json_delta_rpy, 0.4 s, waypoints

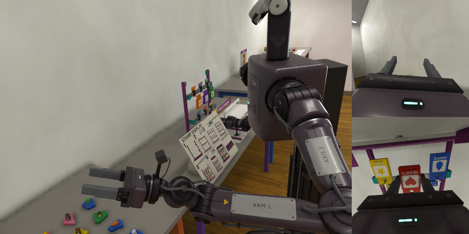R 190 -708 85, 85 -52 0, 52 85 0, 52. L 604 415 483, 92 14 37, 22 -96 -17, 74. Base. Camera 359 841 800, 8 -92 -39, -99 -3 -11

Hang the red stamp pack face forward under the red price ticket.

{"right": {"position": {"x": 4.8, "y": -5.0, "z": -4.8}, "rotation": {"roll": -0.2, "pitch": 0.0, "yaw": -0.6}, "grip": 0.47}, "left": {"position": {"x": -0.5, "y": 0.9, "z": -0.1}}, "base": {"forward": -0.1, "left": -0.1, "turn_left": 0.0}}
